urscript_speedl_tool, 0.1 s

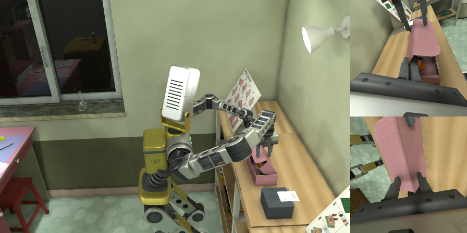R 387 962 1266, 0 100 0, 100 0 2, 44. L 409 996 1387, 26 40 -88, -84 54 0, 4. Base. Camera 1121, -2 50 87, 100 4 0

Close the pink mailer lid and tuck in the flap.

speedl(in_tool([0.000, 0.023, 0.034, -0.02, -0.02, 0.00]), a=5) # right
rq_move(165) # right
speedl(in_tool([0.000, 0.000, 0.000, 0.00, 0.00, 0.00]), a=5) # left
rq_move(254) # left
set_base([0.000, 0.000, 0.00])
